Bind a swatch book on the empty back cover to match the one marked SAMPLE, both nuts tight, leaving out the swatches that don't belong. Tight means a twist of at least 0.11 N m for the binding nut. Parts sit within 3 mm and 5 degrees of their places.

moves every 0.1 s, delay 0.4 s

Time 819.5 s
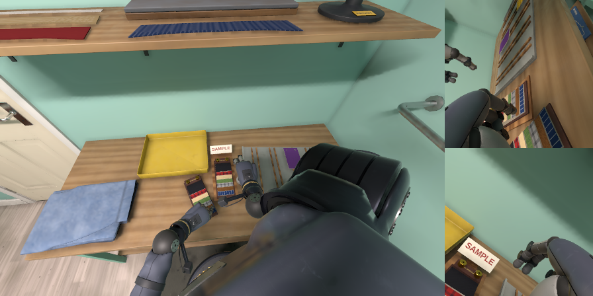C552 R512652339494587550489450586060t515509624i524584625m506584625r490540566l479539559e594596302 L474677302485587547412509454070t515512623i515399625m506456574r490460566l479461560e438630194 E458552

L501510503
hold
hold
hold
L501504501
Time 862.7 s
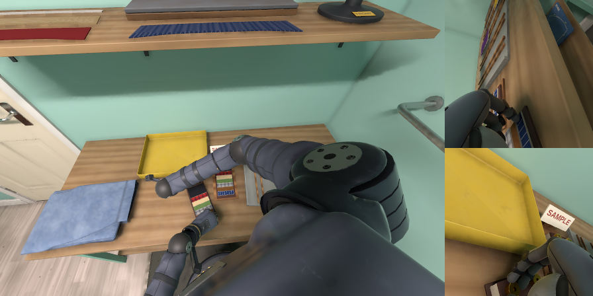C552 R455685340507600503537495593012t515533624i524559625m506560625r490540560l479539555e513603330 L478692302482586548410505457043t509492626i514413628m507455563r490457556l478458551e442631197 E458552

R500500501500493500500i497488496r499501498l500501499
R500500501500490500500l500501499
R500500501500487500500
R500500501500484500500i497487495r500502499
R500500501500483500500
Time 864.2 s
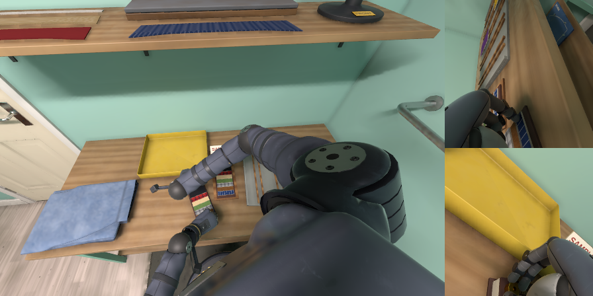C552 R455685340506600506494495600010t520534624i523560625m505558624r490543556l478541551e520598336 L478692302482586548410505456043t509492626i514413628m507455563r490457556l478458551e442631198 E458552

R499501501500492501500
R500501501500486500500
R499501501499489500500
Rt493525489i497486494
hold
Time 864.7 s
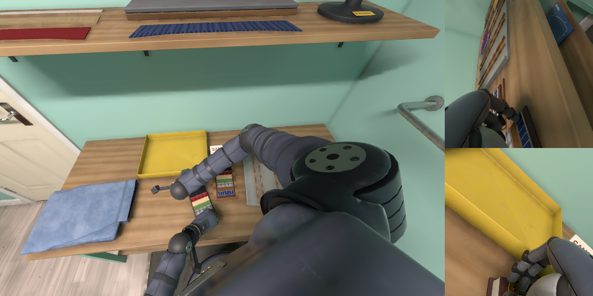C552 R455685340505600506490495599009t519534624i524560625m505558624r490543556l478541551e520598336 L478692302482586548410505456043t509492626i514413628m507455563r490457556l478458551e442631197 E458552

hold
R500502501500492500500t493524490
R500502501500484500500e508491507
R500501501500481501500
R500501501500482501500
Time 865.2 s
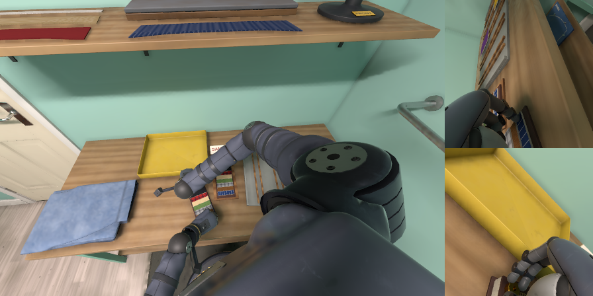C552 R455685340504600506479495598009t519534624i524559625m505558624r490543556l478541551e523596338 L478692302482586548410505456043t509492626i514413628m507455563r490457556l478458551e442631197 E458552

R501501501500488500500
Rt494524490i497488496
R500502502
hold
hold
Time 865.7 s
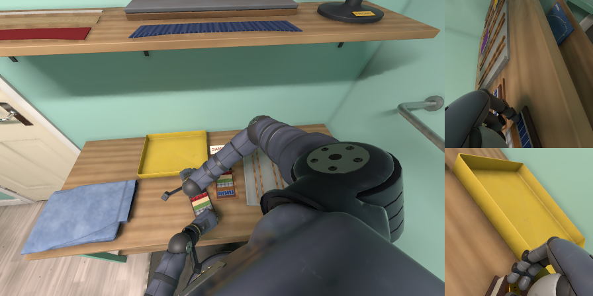C552 R455685340502600507454494589010t517534624i524559625m505559624r490543556l478541551e527593341 L478692302482586548410505456043t509492626i514413628m507455563r490457556l478458551e442631197 E458552

R500502502499492500500
R501502502499485500500t494523490m500491497e507491506
R501502502500481500500
R501502502500481500500
R501501503500481500500t497522491i498489496
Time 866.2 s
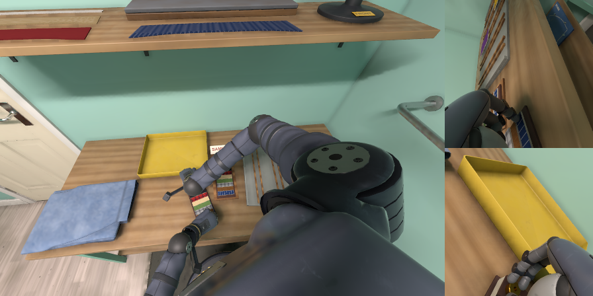C552 R455685340502600507452495587010t515534624i524559625m505559624r490543556l478541551e527593341 L478692302482586548410505456043t509492626i514413628m507455563r490457556l478458551e442631198 E458552

R502501503500482500500
R501501503500488500500e503492504
Rt500521492i498490496m500489495
hold
hold
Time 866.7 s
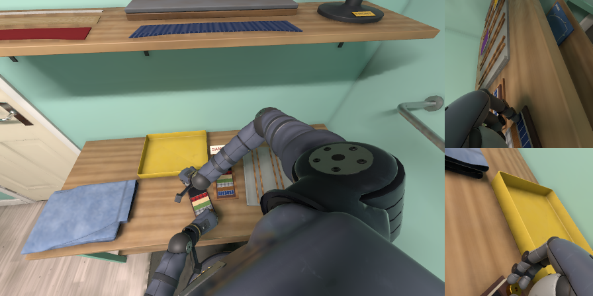C552 R455685340500600507425495566010t512534624i524558625m505561625r490543556l478541551e532588344 L478692302482586548410505456043t509492626i514413628m507455563r490457556l478458551e443631198 E458552

R501501503500492500500
R501501503500484500500t500520493i497492497m501491496
R501501504500481500500t501519493
R501501504500481500500
R501501503500481500500m500492496
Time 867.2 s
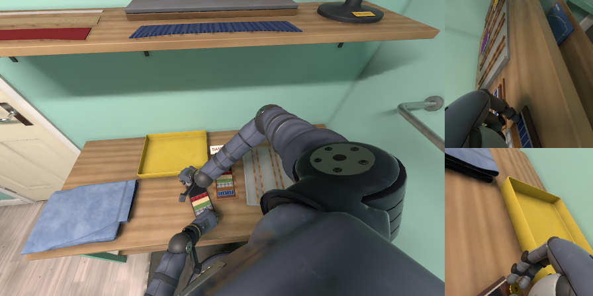C552 R455685340499600507420495560010t512534624i525557625m505560625r490543556l478541551e532586345 L478692302482586548410505456043t509492626i514413628m507455563r490457556l478458551e442631198 E458552

R500501503500480500500e498490505
R500502503500480500500t500518493
R500501503500482500500t500518494
R500501503500488500500
hold
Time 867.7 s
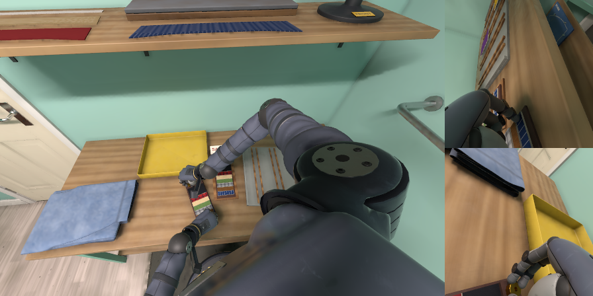C552 R455685340496600506405495529011t513534624i524558625m507561625r490543556l478541551e535582347 L478692302482586548410505456043t509492626i514413628m507455563r490457556l478458551e442631198 E458552

hold
R500501502500496500500
R500501502500492500500t500516495i498492497m499493498
R500501502500490500500t500515495i498493497m499494498
R500501502500489500500t500514495m500493497
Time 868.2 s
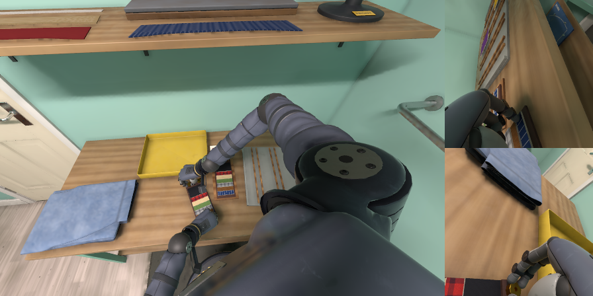C552 R455685340495600505400495508011t514533624i524558625m507561625r490543556l478541551e534579348 L478692302482586548410505456043t509492626i514413628m507455563r490457556l478458551e442631197 E458552

R499501502500488500500
R499501502500488500500t500513496
R499500502500487500500
R499500501500487500500i499493498m500494498
R500501501500486500500
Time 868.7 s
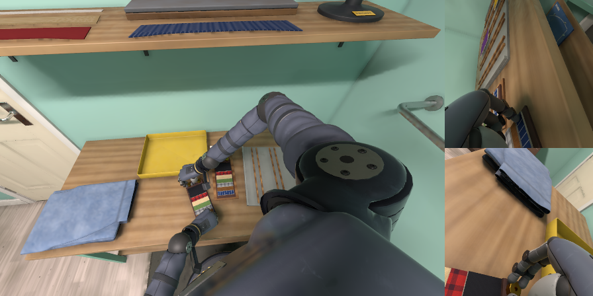C552 R455685340494600504400495492011t514534624i523559625m506561625r490543556l478541551e533578349 L478692302482586548410505456043t509492626i514413628m507455563r490457556l478458551e442631197 E458552

R500501502500486500500
R499501501500486500500
R499501501500485500500
R499501501500485500500
R499501501500486500500
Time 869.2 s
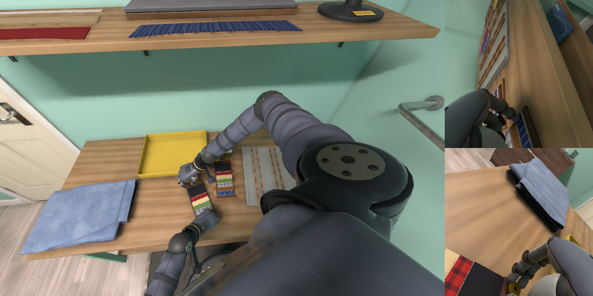C552 R455685340493600503405495468012t515534624i524559625m507561625r490543556l478541551e531577349 L478692302482586548410505456043t509492626i514413628m507455563r490457556l478458551e442631197 E458552

R499501501500488500500
R499501501500490500500
hold
hold
R499501501500500500500
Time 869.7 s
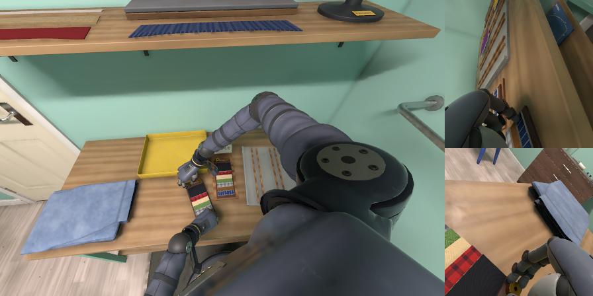C552 R455685341493600501417495445011t515534624i524559625m507561625r490543556l478541551e528578348 L478692302482586548410505456043t509492626i514413628m507455563r490457556l478458551e442631197 E458552

hold
Rt500514496i498492497m499493497
R499501501500504500500t500515495m499492496
R499501501500508500500
R499501501500511500500
R499501501500513500500
R499500501500514500500
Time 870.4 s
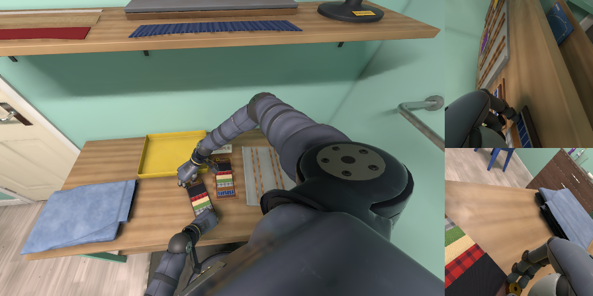C552 R455685341493600501420495440011t515533624i524559625m506560625r490543556l478541551e526578348 L478692302482586548410505456043t509492626i514413628m507455563r490457556l478458551e442631197 E458552

R499500502500515500500
R499501502500515500500t503515495
R499501502500515500500
R499500502500515500500
R500500502500515500500
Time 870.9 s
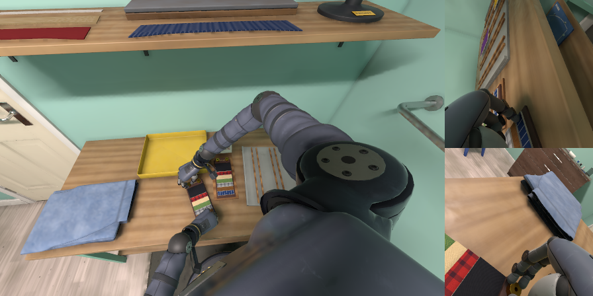C552 R455685340493600502409495458011t513534624i524558625m506561625r490543556l478541551e529577349 L478692302482586548410505456043t509492626i514413628m507455563r490457556l478458551e442631197 E458552

R500501502501515500500
R500501502501515500500t505515495
R500500502500516500500
R500500502500517500500
R500501502500518500500e502504498
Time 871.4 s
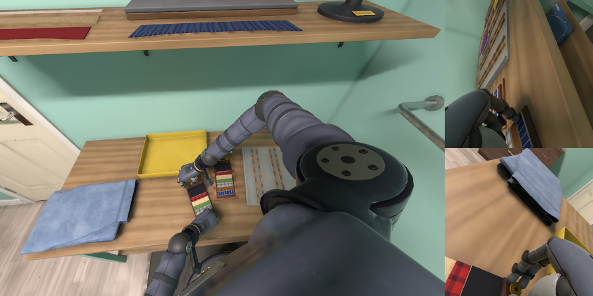C552 R455685340494600504402495483011t513534624i524558625m506561625r490543556l478541551e532577349 L478692302482586548410505456043t509492626i514413628m507455563r490457556l478458551e442631197 E458552

R500501502500519500500
R500501502501520500500
R500500502501520500500
R500501502500520500500
R500501502500519500500e497507497
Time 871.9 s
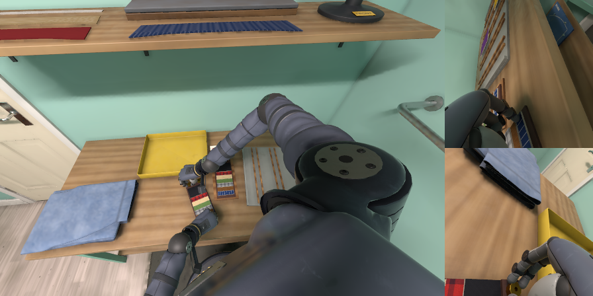C552 R455685340496600505401495513011t514534624i524558625m506561625r490543556l478541551e534579348 L478692302482586548410505456043t509492626i514413628m507455563r490457556l478458551e442631197 E458552

R501501501500519500500t506516495
R500500501500519500500
R500501501500520500500
R500501500500519500500e492509495
R500501500500519499500i498490497m500494498
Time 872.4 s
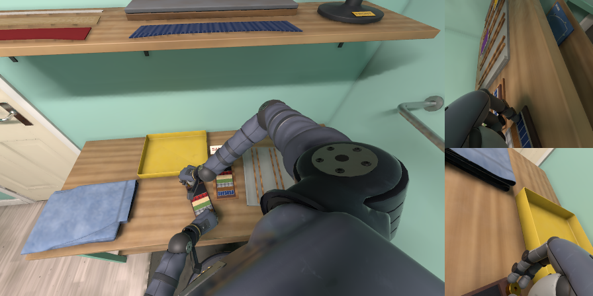C552 R455685340498600507411495546011t513533624i524559625m506561625r490543556l478541551e534583347 L478692302482586548410505456043t509492626i514413628m507455563r490457556l478458551e442631197 E458552

R500501500500519499500
R500501500500516500500
R500501500500512500500
R500501501500507500500t508515495i497490496m500493497
hold
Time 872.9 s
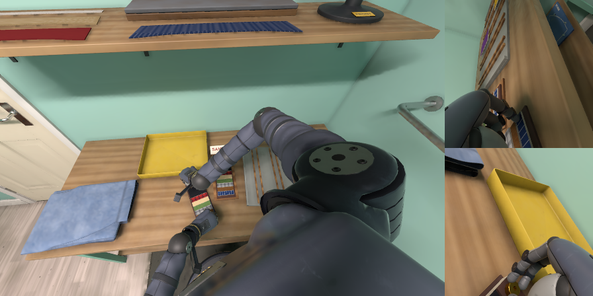C552 R455685340500600507433495574011t513534624i525559625m506560624r490543556l478541551e531588344 L478692302482586548410505456043t509492626i514413628m507455563r490457556l478458551e443631197 E458552

hold
R500501500500508499500t508518494i497489496m500493497
R500501500500517499500t508520493i497488495m500492496e489508495
R500501500500520500500t508520493
R499501500500520500500
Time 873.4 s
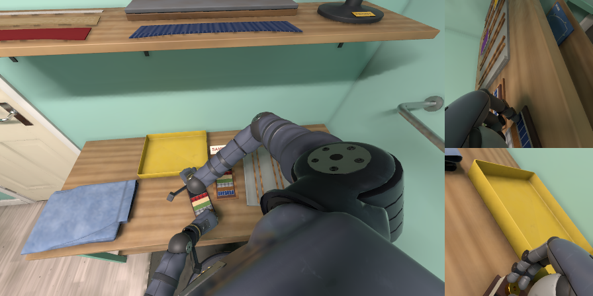C552 R455685340501600507445495583011t513534624i524559625m506559624r490543556l478541551e529591342 L478692302482586548410505456043t509492626i514413628m507455563r490457556l478458551e443631197 E458552

R500501500500520500500t509520493
R500501500500519500500
R499501500500519499500e486507492
R499501500500519499500
R500501500500512500500
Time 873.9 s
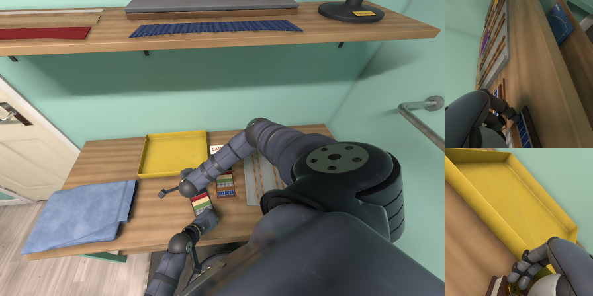C552 R455685340503600506472495596011t514534624i524559625m506559624r490543556l478541551e525595339 L478692302482586548410505456043t509492626i514413628m507455563r490457556l478458551e443631197 E458552

R500501500
Rt498517493i498492497
hold
R501500500500500500500t495511496i499493498m500493497
Rt498504499i499497499m500497499
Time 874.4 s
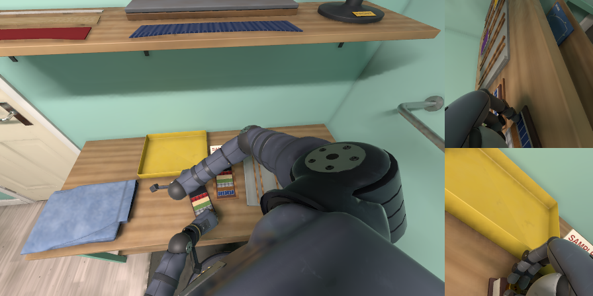C552 R455685340505600505499495600008t520536624i524558624m506560624r490543556l478541551e520599336 L479692302482586548410505456043t509492626i514413628m507455563r490457556l478458551e443631197 E458552

Rt501500500i500500499m500501500
Rt501498500i499501500m500502500
Rt500497500i500502500m500503500
Rt500496500i499503500m500503500
Rt495491501i500506500m500506500r500498504l500500503
Rt493492501i499507500m500504500l500499503
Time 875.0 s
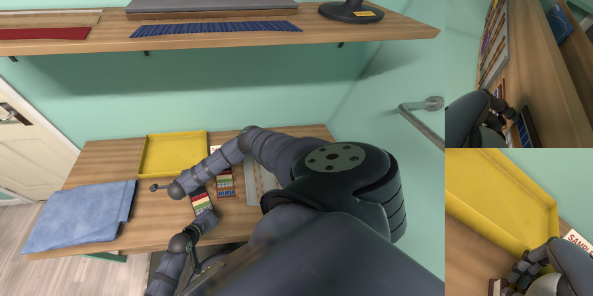C552 R455685340505600505500495600009t524536623i524560625m506561625r490543556l478541551e519599335 L479692301482586547410505456043t509492626i514413628m507455563r490457556l478458551e443631197 E458552

Rt493494500i500505500r500498507l501497506
Rt495498500i500501500r500499506l501498506
Rt497499500r500499505
R500499501r500500502
R500498501r500500502
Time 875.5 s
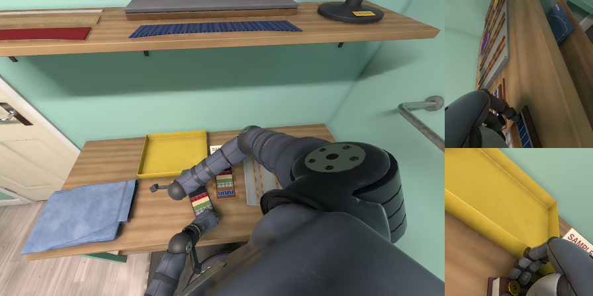C552 R455685340505600505499495600024t520528624i524567625m506568625r490542559l478541553e519599335 L478692302482586547410505456043t509492626i514413628m507455563r490457556l478458551e443631197 E458552

R499497501500499500500r500500501
R498496501500498500500
hold
R500499500
hold
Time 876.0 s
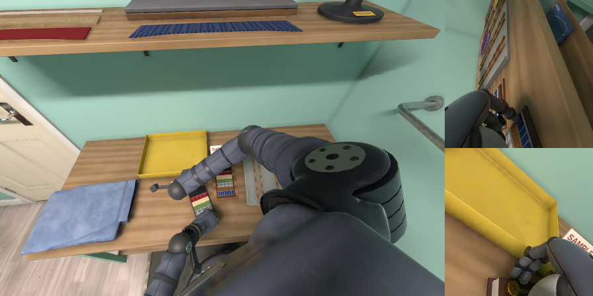C552 R455685340505600505499495600028t515525624i524568625m506568625r490540565l479539559e520599336 L478692302482586547410505456043t509492626i514413628m507455563r490457556l478458551e443631197 E458552

hold
R500503500t500502500i500498500m500498500
R499505500t500504499i500499500m500499500
R499504500t500503500i500498500m500498500
R500502501t500504500i500496500m500496500
hold
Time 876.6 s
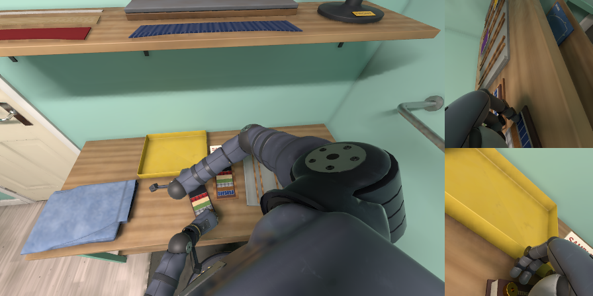C552 R455683340505600505498495600028t515525624i524568625m506568625r490540566l479539559e520598336 L478692302482586547410505456043t509492626i514413628m507455563r490457556l478458551e443631197 E458552

Rt500503500i500496500m500496500
Rt500503500i500496500m500496500
Rt500503500i500496500m500496500
Rt499499500i500496500m500501500
Rt500503499i500499499m500499499
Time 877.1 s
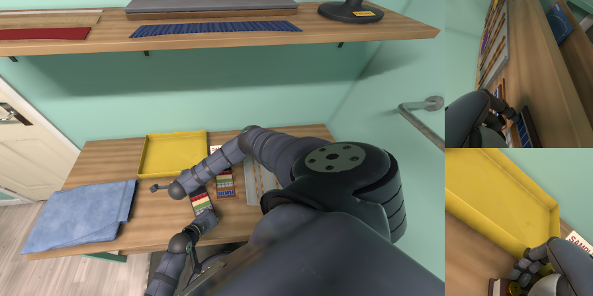C552 R455685340505600505498495600019t515530624i524564625m506564625r490540566l479539559e520599336 L478692302482586547410505456043t509492626i514413628m507455563r490457556l478458551e443631197 E458552

Rt500508497i499497498m500497498r500500498l500500498
Rt501509498i499498499r500500497
Ri499497499r500500497l501500497
Rt500506498r500500497
Rt500507498i499496499m500496499r500500497l501501497
Rr500500497
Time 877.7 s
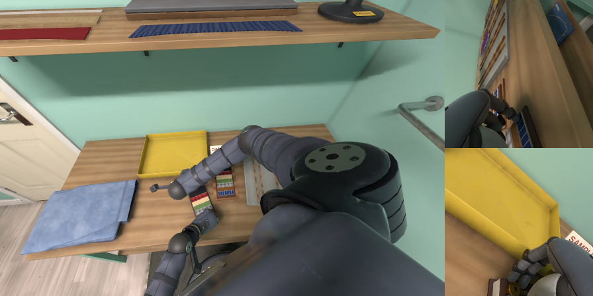C552 R455685340505600505498495600014t515532624i524561625m506561625r490540565l479539559e520599336 L478692302482586547410505456043t509492626i514413628m507455563r490457556l478458551e443631197 E458552

Rt501509498i499495499m500495499r500500497l500500498
R500500500500501500500t501515495i499492497m500493497r500501497l500500498
R500501500500502500500t501516495m500492497
R500501500500504500500t501517494i499491497m500491496l500501498
R500500500500507500500r499501498
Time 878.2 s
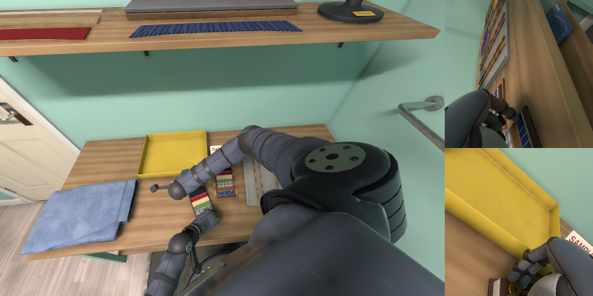C552 R455685340505600505498495600013t515533624i523561625m506561625r490540560l479540555e520599335 L478692302482586547410505456043t509492626i514413628m507455563r490457556l478458551e443631197 E458552

R500500500500510500500
R500501500500513500500t502517494r500501499l500501499
R499501500500515500500e488504494
R500500500500515499500t504518494m499490496r500502499
R500500500500510499500t505520493i498491497m499489495
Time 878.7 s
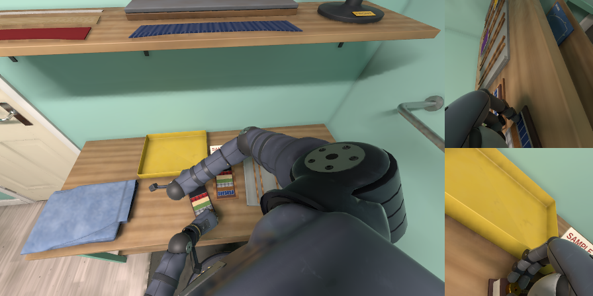C552 R455685340505600505504495600011t515534624i524560625m506561625r490541557l479540552e519600335 L478692302482586547410505456043t509492626i514413628m507455563r490457556l478458551e443631197 E458552

Rt505521493m499488495
Rt506522491i497490496m499487494
Ri497489496
R500500501500501500500t506522491
R499500501500508500500t506522491i497488495
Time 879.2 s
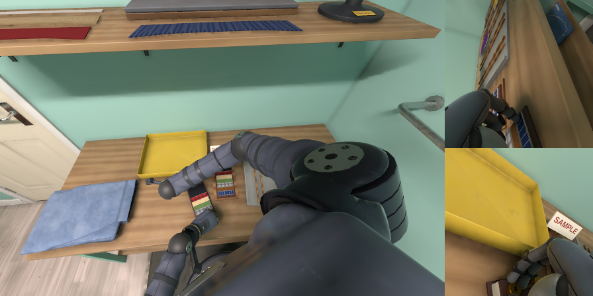C552 R455685340507600504527495596011t513534624i524559625m506561625r490543556l478541551e514602332 L479692301482586547410505456042t509492626i514413628m507455563r490457556l478458551e443631197 E458552

R499500501500514500500
R500500501500510500500t507523491
R500500501500504500500
hold
hold
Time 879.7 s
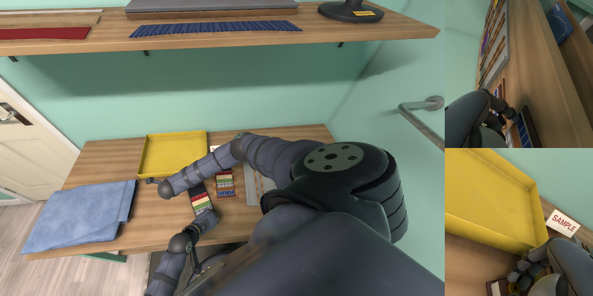C552 R455685340507600503531495595010t513535623i524560625m505560625r490543556l478541551e513602331 L478692302482586547410505456043t509492626i514413628m507455563r490457556l478458551e443631197 E458552

R500501501500508500500
R500501501500515500500t509523491
R500500500500512500500
hold
Rt511523491i497488496
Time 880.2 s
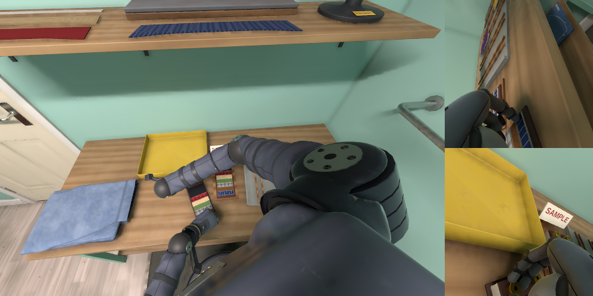C552 R455685340507600503540495592010t512535623i524559625m505560625r490543556l478541551e512603329 L478692302482586547410505456042t509492626i514413628m507455563r490457556l478458551e443631197 E458552

hold
R500500501500501500500
R500501501500508500500t511524490i498486495m501488494
R500501501500514500500
R499501501500511500500
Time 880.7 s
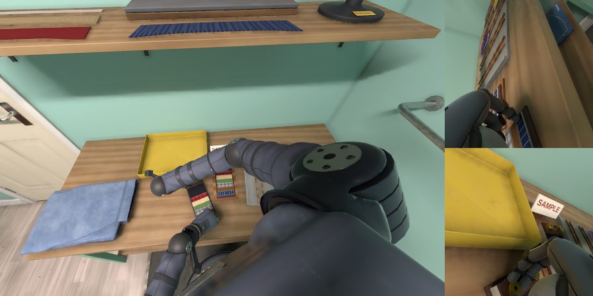C552 R455685340507600502552495585010t512535623i524560625m505560625r490543556l478541551e510604327 L478692301482586547410505456043t509492626i514413628m507455563r490457556l478458551e443631197 E458552

hold
hold
R499500501500507500500e494498498
R499500501500513500500t512525490i496486495m499487494
R499501501500510500500
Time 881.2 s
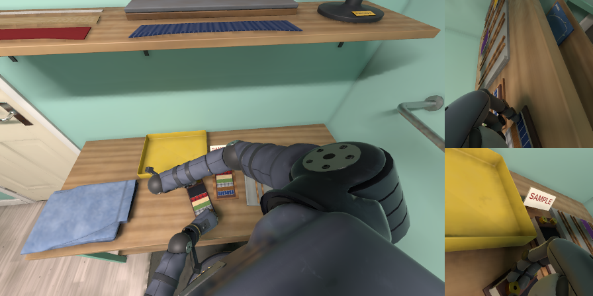C552 R455685340508600501563494578010t513535623i525559625m506560625r490543556l478541551e507605326 L478692302482586548410505456042t509492626i514413628m507455563r490457556l478458551e442631197 E458552

R500501500499504500500
Rt498519492m499485493
Rt491510495m500491496
hold
R499497498t491511495
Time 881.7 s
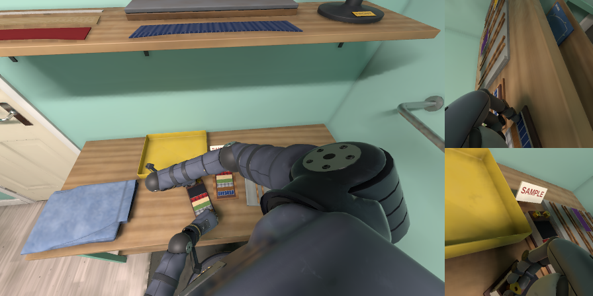C552 R455685341508600501572494569005t524538623i524557624m506560625r490543556l478541551e505605324 L479692301482586547410505456042t510492626i514413628m507455563r490457556l478458551e443631197 E458552

R499494498t493511496
R500492498t493503499i500495498m499498499r500499502l500499501
R499492500500499501500t491487504i501504500m500509502r500497506l501498505
R502494502500494504500t490477505i501511500m500518504r500498508l501497506
R507496504500488507500t490478505i501511501m500516504r500499507l500499506
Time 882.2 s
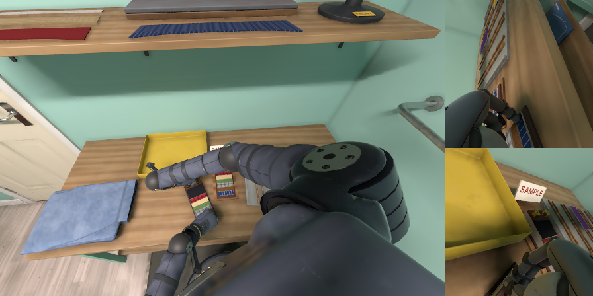C552 R455685341508600500573495568000t527549619i522555624m507553622r490543556l478541551e505605324 L478692301481586547410504456043t511492626i514413628m507455563r490457556l478458551e443631197 E458552

R516498507500484506500l500500504
R521500509500482502500r500500502
R524501510499481500500m500501500e532489517
R522501509499481500500r500499501l500500501e531487517
R514501507500479500500e525488513
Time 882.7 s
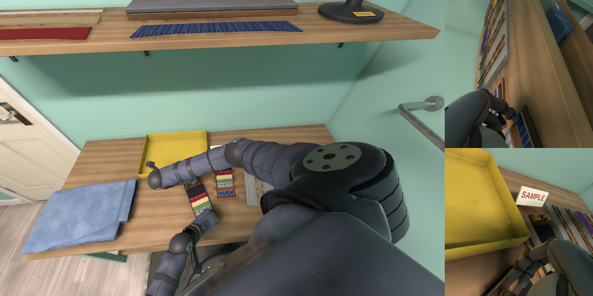C552 R456681341502600500567498574020t517531624i523566625m506565625r490541563l479539557e512604329 L479692302481586547410504456043t511492626i514413628m507455563r490457556l478458551e444631197 E458552

R505501503500475500500e519489510
R501500501500465500500e521485512
R501500500500456500500
R501500501500451500500
R501501501499450500500e528474513
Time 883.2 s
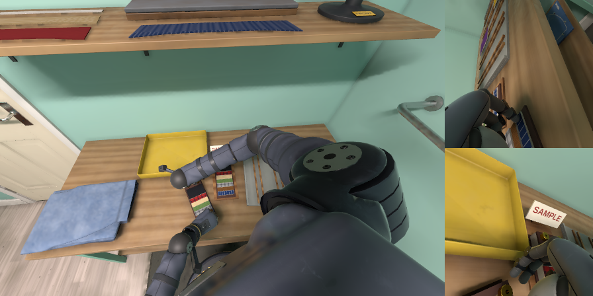C552 R466681345500600500537500593028t515525625i524568625m506568626r490540566l478539560e527599337 L478692301481586547410504456043t511492626i514413628m507455563r490457556l478458551e443631197 E458552

R500500501499450501500
R500500501499450501500e519473511
R500500502500450501500
R500500503500451501500
R500500502499460500500
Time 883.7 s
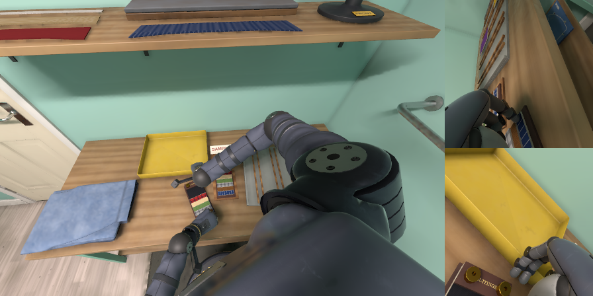C552 R466681345501600500460500592028t515525625i524568625m506568626r490540566l478539560e540589343 L478692302481586547410504456043t511492626i514413628m507455563r490457556l478458551e443631197 E458552

R500500502500470501500
R499501501503479503500
R501503500505485504500
R501503500504492503500
R500501501
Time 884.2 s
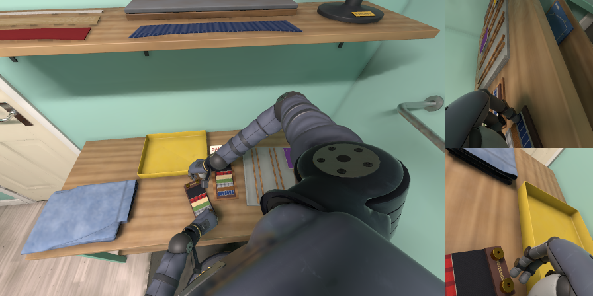C552 R467682345501600500404500529028t515525625i524568625m506568626r490540566l478539560e545576348 L478692302481586547410504456043t511492626i514413628m507455563r490457556l478458551e443631197 E458552

hold
hold
R496501499t500501500i500499500m500499500
R494502497t500502500
R495504498t500506498i500497499m500497499r500500499l501500499
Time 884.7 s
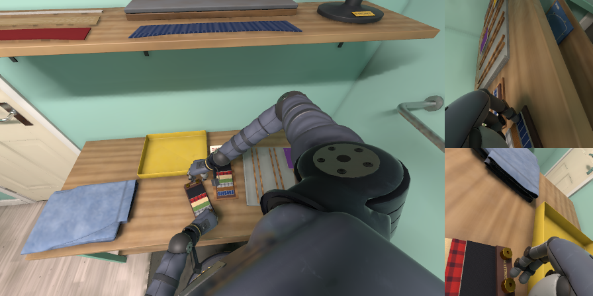C552 R467682345495600506400495505028t515525625i524568625m506568626r490540566l478539560e546577348 L478692302481586547410504456043t511492626i514413628m507455563r490457556l478458551e443631197 E458552

R498507500t500502500i500499500m500499500r500501500l501500500
R500507501i500499500m500499500
R500505501r500500501
Rt500499500
R500501500
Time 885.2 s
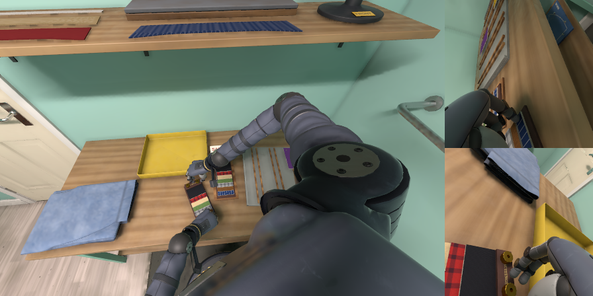C552 R465683345495600506400495505024t515528624i524567625m506567625r490540566l479539560e545578348 L478692302481586547410504456043t511492626i514413628m507455563r490457556l478458551e443631197 E458552

R500501500t500505500i500496500m500496500
Rm500495500
Rt500505500i500495500m500495500
Rt500501500i500495500m500495500
Ri500495500m500495500
